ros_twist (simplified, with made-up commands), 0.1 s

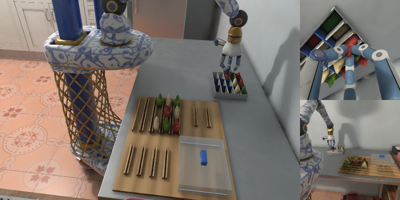R 615 14 69, 5 3 -100, 94 33 6, 8, tips 0 -13 147, 10 6 146, -10 5 147. Base. Camera 354 -1044 629, -10 80 -60, 99 13 2

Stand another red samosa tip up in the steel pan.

twist: {linear: {x: 0.002, y: 0.000, z: -0.034}, angular: {x: 0.00, y: 0.00, z: 0.00}}
gripper: {position: 0.000}
thumb: {thumb_x: 0.000, thumb_y: 0.000, thumb_z: 0.000}
index: {index_x: 0.000, index_y: 0.000, index_z: 0.000}
middle: {middle_x: 0.000, middle_y: 0.000, middle_z: 0.000}
cmd_vel: {linear: {x: 0.000, y: 0.000}, angular: {z: 0.00}}
